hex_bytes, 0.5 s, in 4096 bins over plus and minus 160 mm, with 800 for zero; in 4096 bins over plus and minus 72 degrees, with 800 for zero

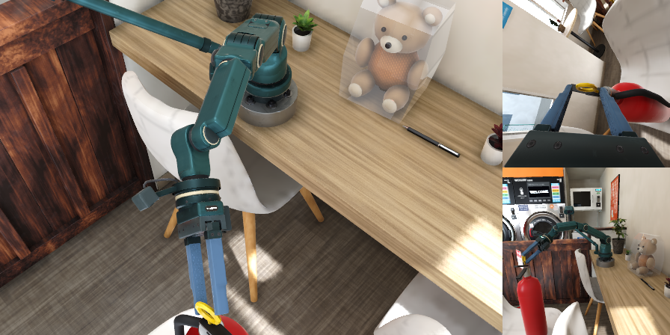R -60 673 291, 14 45 -88, -49 80 33, 54. Camera 867, -1 78 62, 100 1 0

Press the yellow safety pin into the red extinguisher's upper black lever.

87270F5E8800800800000
